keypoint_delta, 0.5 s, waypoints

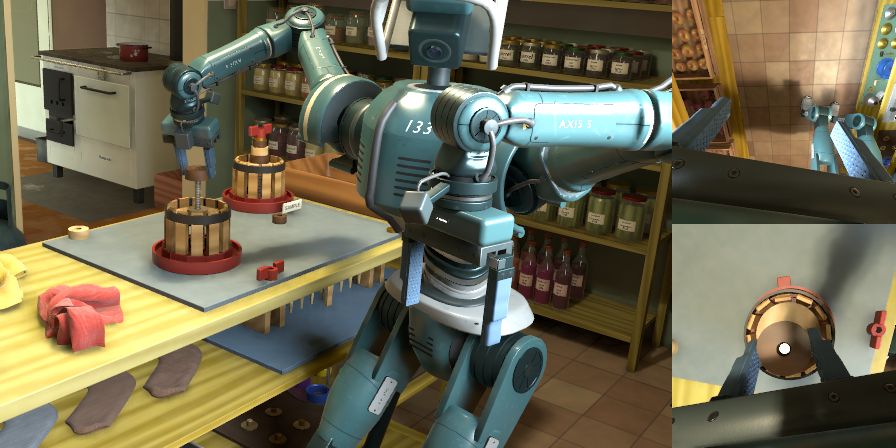R -270 431 1734, 10 94 32, 96 -1 -29, 51. L 140 346 825, 0 100 0, -61 0 79, 110. Base. Camera 1446, 2 29 96, 100 -6 0

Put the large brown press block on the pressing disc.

R501563499508500499488501505 L499499501501501500501501500 B500500500
